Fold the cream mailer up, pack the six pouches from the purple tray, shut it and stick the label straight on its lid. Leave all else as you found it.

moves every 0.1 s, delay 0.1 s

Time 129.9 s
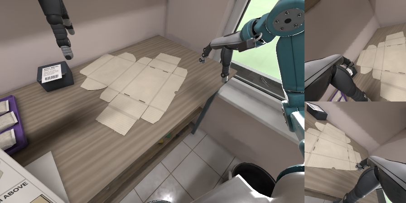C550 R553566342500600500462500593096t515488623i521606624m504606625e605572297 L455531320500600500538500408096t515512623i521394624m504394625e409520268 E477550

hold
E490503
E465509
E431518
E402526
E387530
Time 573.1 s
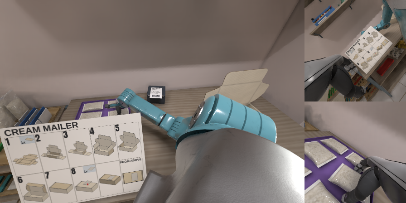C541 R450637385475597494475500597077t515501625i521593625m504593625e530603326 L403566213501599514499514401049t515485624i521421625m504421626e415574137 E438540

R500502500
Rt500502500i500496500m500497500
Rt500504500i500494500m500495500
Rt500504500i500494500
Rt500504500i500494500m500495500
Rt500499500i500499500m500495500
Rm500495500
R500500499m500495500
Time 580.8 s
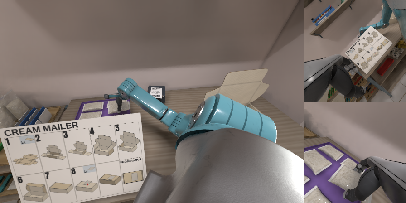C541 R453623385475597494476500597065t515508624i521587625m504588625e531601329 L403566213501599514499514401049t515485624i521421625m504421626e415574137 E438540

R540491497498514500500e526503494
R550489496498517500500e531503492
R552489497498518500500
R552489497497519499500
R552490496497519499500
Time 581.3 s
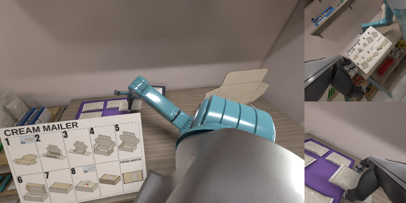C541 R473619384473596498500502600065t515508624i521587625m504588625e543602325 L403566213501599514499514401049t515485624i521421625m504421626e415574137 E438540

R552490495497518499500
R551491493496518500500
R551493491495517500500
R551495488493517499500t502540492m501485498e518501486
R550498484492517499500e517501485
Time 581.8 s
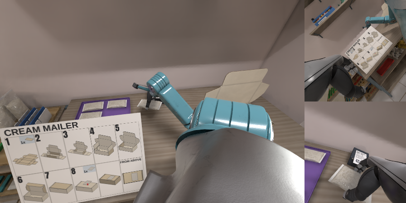C541 R500614381472596500533509594064t515508624i521587625m504588625e553604317 L403566213501599514499514401049t515485624i521421625m504421626e415574137 E438540

R549499481491516499500t502543489i499469495m501482497
R548501478490515500500t502521491i500482495m500483498e529492486
R546500476490515500500t498482508i501508504m499502503e551474490
R546499474490515499500t498483509i501506504m499501503e558463490
R545498472489515499500t498486507i501504503m500499502e551463486
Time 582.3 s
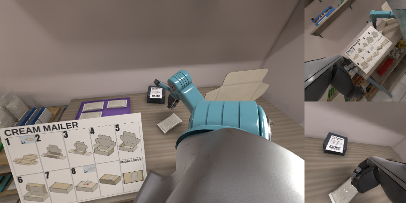C541 R526613370471595493558523578000t517547617i521559622m504566623e569600309 L403566213501599514499514401049t515485624i521421625m504421626e415574137 E438540

R543497472490515499500t499500502i500498501m500496501e542467480
R543496473492515499500t500504500i500496500m500495500e534470475
R546497477494515498500t500505500i500495500m500495500e527477469
R549497481497515497500t500505500i500495500m500494500e518487465
R550498488502515495500i500495500m500495500e511493465
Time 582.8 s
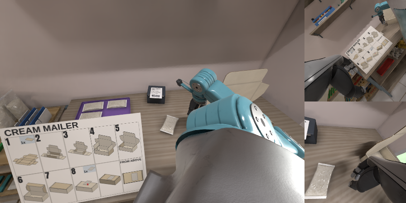C541 R550612355470594487578532554011t515537624i521560625m504564625e591584296 L403566213501599514499514401049t515485624i521421625m504421626e415574137 E438540

R549498494505514494500t500504500i500495500m500495500e508494466
R549498499508513492500t500504500i500495500m500494500e506493469
R548499502510513491500i500494500m500494500
R547499505512512491500m500494500
R546499506512511492500t501506498i499494498m500497499
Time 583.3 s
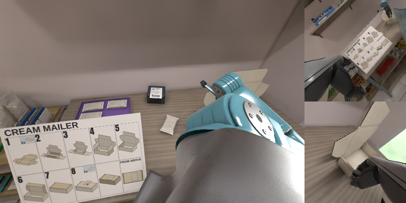C541 R576611352479598504592518534000t515542625i521554626m504555626e594580279 L403566213501599514499514401049t515485624i521421625m504421626e415574137 E438540

R546500505512511492500t502521492i498486494m500494497
R543500505511511492500t504529486i498480490m501492495e498500483
R526500503507507494500t506537479i498474486m501489494
R509500501t506533481i498476487m501490494
Rt507533480i498475486
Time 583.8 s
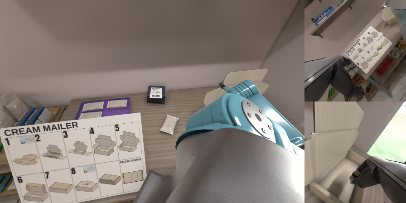C541 R599610355495597525598501519000t513546623i521551626m505551624e594580269 L403566213501599514499514401049t515485624i521421625m504421626e415574137 E438540

Rt506532481i497476487
Ri497476486m500489494
Rt507532481
hold
R499500500i497476487
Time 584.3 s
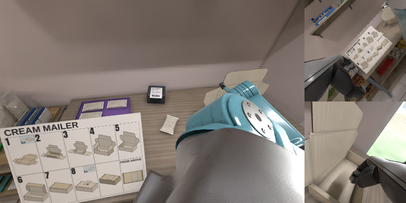C541 R599610356496597525598500518000t514547623i522550625m507552625e594580269 L403566213501599514499514401049t515485624i521421625m504421626e415574137 E438540

hold
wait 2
R480502502498495505500t505526485i497481490m498492495
R460504504495490511500t502498499i500505500m498510501
R453504505494487512500t501464503i500534502m500534502
R453504504493487512500t501454503i499543500m499543501e500504518
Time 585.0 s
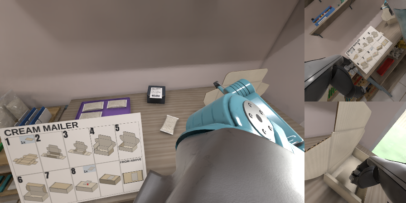C541 R590611356486597522596508525000t514548622i522552626m505553624e593581271 L403566213501599514499514401049t515485624i521421625m504421626e415574137 E438540

R453504504493487513500t500456501i499531500e499504520
R453504505494487513500i499518497e496506522
R453503506494486512500e496506523
R454501506494485511500
R456500507495484509500
